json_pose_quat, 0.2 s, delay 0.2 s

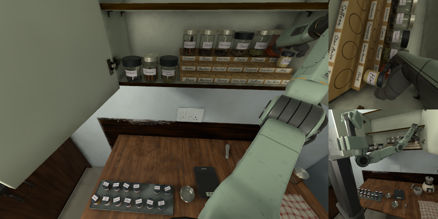R 908 -251 863, 71 -41 -57, 50 87 0, 40, tips 20 15 149, 19 96 150, 8 53 89, -13 49 79. Base. Head 24 38. Camera 109 35 1004, 72 32 -62, 40 -92 0
{"arm": {"position": [0.908, -0.251, 0.863], "rotation": [0.448, 0.229, 0.856, -0.121], "gripper": 0.040, "thumb": [0.020, 0.015, 0.149], "index": [0.019, 0.096, 0.150], "middle": [0.008, 0.053, 0.089], "ring": [-0.013, 0.049, 0.079]}, "base": [0.000, 0.000, 0.000], "head": [0.415, 0.664]}

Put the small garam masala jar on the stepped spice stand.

{"arm": {"position": [0.882, -0.238, 0.860], "thumb": [0.020, 0.015, 0.148], "middle": [0.008, 0.053, 0.090], "ring": [-0.013, 0.049, 0.080]}}
